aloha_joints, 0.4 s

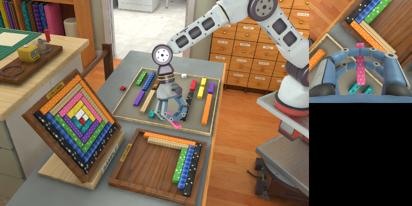R joints 16 41 82 27 67 -28, 938 -76 70, 1 43 -90, 100 -2 0, 0, tips 18 -9 131, 18 4 130, -18 15 131, -18 -16 131. Torso joints 290. Base. Camera 1444 629 758, -42 -70 -58, -87 50 2
[0.287, 0.713, 1.424, 0.466, 1.168, -0.491, 0.00, 0.018, -0.009, 0.131, 0.018, 0.004, 0.130, -0.018, 0.015, 0.131, -0.018, -0.016, 0.131, 0.290, 0.000, 0.000, 0.000]

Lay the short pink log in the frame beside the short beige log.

[0.208, 0.825, 1.207, 0.400, 1.340, -0.622, 0.00, 0.018, -0.007, 0.129, 0.018, 0.002, 0.128, -0.018, 0.011, 0.129, -0.018, -0.012, 0.128, 0.290, 0.000, 0.000, 0.000]
